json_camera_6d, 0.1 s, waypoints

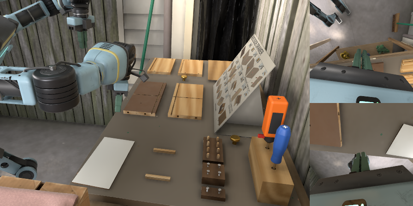R -136 18 969, -14 89 43, 19 45 -87, 2. L -312 -252 1144, -4 89 45, 56 -35 75, 5. Base. Camera 551, 0 -89 -46
{"right": {"position": [-0.136, 0.018, 0.969], "rotation": [0.973, 0.039, 0.229, 0.188, 0.448, -0.874], "gripper": 0.002}, "left": {"position": [-0.312, -0.252, 1.144], "rotation": [-0.829, -0.281, 0.483, 0.557, -0.353, 0.752], "gripper": 0.005}, "base": [0.000, 0.000, 0.000]}

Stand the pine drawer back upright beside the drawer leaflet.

{"right": {"position": [-0.137, 0.018, 0.969], "rotation": [0.973, 0.047, 0.228, 0.183, 0.452, -0.873], "gripper": 0.000}, "left": {"position": [-0.283, -0.229, 1.171], "rotation": [-0.354, -0.433, 0.829, 0.933, -0.104, 0.344], "gripper": 0.000}, "base": [0.000, 0.000, 0.000]}
